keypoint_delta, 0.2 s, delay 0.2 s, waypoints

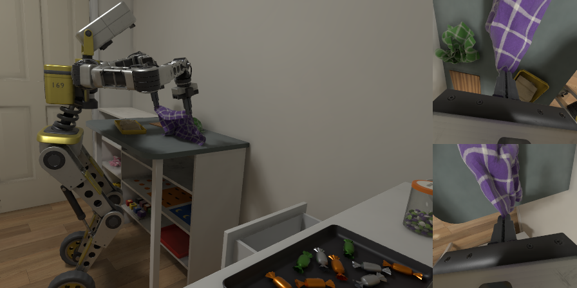R -114 172 1342, 20 97 17, 74 -26 62, 3. L -307 172 1570, 19 97 17, -74 26 -62, 2. Base. Camera 1142, 2 23 97, 100 -7 0

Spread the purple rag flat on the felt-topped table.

R467546472487503491494503497 L467546473494500495487504489 B500500500
